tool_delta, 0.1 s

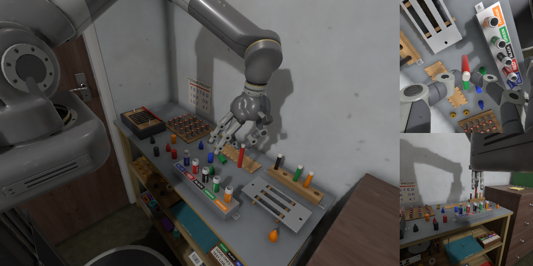R 148 378 513, -4 100 0, -98 -4 -18, 8, tips 0 -18 175, 30 96 176, 0 14 177, -30 99 174. Base. Camera 584, 1 55 83, 100 -2 0

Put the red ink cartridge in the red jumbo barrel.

R480548497499500500492t500515494i500498501m500477489r500497502 B500500500
